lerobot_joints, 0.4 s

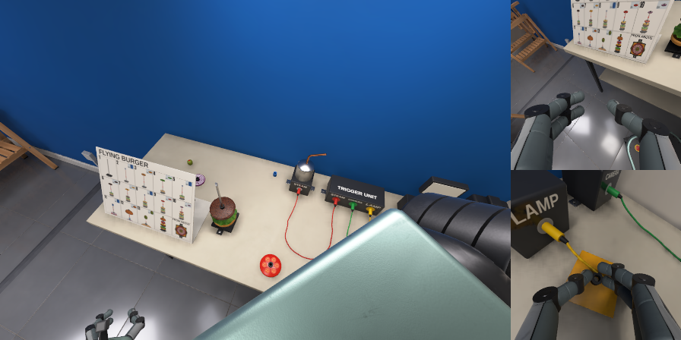R joints -39 45 74 7 -62 -158, 52 -694 884, -32 -62 -71, -95 19 25, 9, tips 0 -13 145, 12 10 146, -12 15 147. L joints -51 2 135 0 -37 69, 320 239 1047, 73 0 -68, -26 -93 -27, 32, tips 0 25 146, 12 -24 147, -12 -24 147. Torso joints 945. Base. Head -30 52. Camera 115 -38 1700, 53 -31 -79, -50 -87 0
{"right_j1.pos": -39.3, "right_j2.pos": 45.4, "right_j3.pos": 74.0, "right_j4.pos": 6.6, "right_j5.pos": -62.3, "right_j6.pos": -157.8, "right_grip.pos": 7, "right_thumb_x.pos": 0.0, "right_thumb_y.pos": -13.3, "right_thumb_z.pos": 145.1, "right_index_x.pos": 11.5, "right_index_y.pos": 10.4, "right_index_z.pos": 145.6, "right_middle_x.pos": -11.5, "right_middle_y.pos": 15.4, "right_middle_z.pos": 147.1, "left_j1.pos": -51.2, "left_j2.pos": 1.6, "left_j3.pos": 135.1, "left_j4.pos": 0.1, "left_j5.pos": -37.1, "left_j6.pos": 69.5, "left_grip.pos": 25, "left_thumb_x.pos": 0.0, "left_thumb_y.pos": 24.8, "left_thumb_z.pos": 145.7, "left_index_x.pos": 11.5, "left_index_y.pos": -24.1, "left_index_z.pos": 146.5, "left_middle_x.pos": -11.5, "left_middle_y.pos": -24.1, "left_middle_z.pos": 146.5, "t1.pos": 944.9, "forward.pos": 0.0, "left.pos": 0.0, "turn_left.pos": 0.0, "pan.pos": -30.0, "tilt.pos": 52.0}

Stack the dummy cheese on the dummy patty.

{"right_j1.pos": -39.6, "right_j2.pos": 46.1, "right_j3.pos": 78.3, "right_j4.pos": 7.1, "right_j5.pos": -66.3, "right_j6.pos": -157.3, "right_grip.pos": 0, "right_thumb_x.pos": 0.0, "right_thumb_y.pos": -10.5, "right_thumb_z.pos": 144.2, "right_index_x.pos": 11.5, "right_index_y.pos": 11.2, "right_index_z.pos": 145.6, "right_middle_x.pos": -11.5, "right_middle_y.pos": 9.9, "right_middle_z.pos": 145.2, "left_j1.pos": -51.2, "left_j2.pos": 1.7, "left_j3.pos": 135.1, "left_j4.pos": 0.1, "left_j5.pos": -37.1, "left_j6.pos": 69.6, "left_grip.pos": 25, "left_thumb_x.pos": 0.0, "left_thumb_y.pos": 24.9, "left_thumb_z.pos": 145.7, "left_index_x.pos": 11.5, "left_index_y.pos": -24.6, "left_index_z.pos": 146.5, "left_middle_x.pos": -11.5, "left_middle_y.pos": -24.6, "left_middle_z.pos": 146.5, "t1.pos": 944.9, "forward.pos": 0.1, "left.pos": 0.0, "turn_left.pos": 0.0, "pan.pos": -30.0, "tilt.pos": 52.0}
